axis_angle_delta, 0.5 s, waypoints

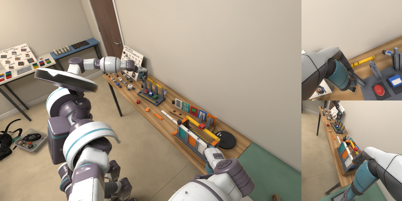R 430 -568 344, 0 0 -100, 71 70 0, 119, tips 21 -14 152, 30 130 154, 6 130 154. L 774 437 142, 3 1 -100, -98 -18 -3, 5, tips 22 -39 153, 24 -73 155, 9 -55 81. Camera 105 -689 1065, 39 62 -68, 78 -61 -11

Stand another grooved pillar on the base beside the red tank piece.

right position: 0.0 0.0 0.0; thumb: 0.0 0.0 0.0; index: 0.0 0.0 0.0; middle: 0.0 0.0 0.0
left position: 0.0 0.1 -0.8; rotation: -0.81 -0.21 -0.55 0.9; gripper: 0.0; thumb: 0.1 -0.7 -0.2; index: 0.1 0.7 -0.2; middle: 0.0 0.0 0.0
